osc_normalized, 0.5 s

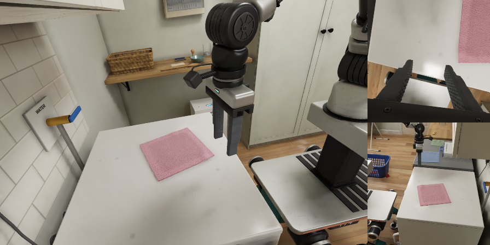R 510 100 998, 1 -6 -100, 15 -99 6, 61. Camera 649 469 1305, -9 -85 -52, -98 17 -11

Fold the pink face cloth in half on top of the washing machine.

[0.444, -0.378, -0.390, -0.065, -0.009, 0.155, 0.23]
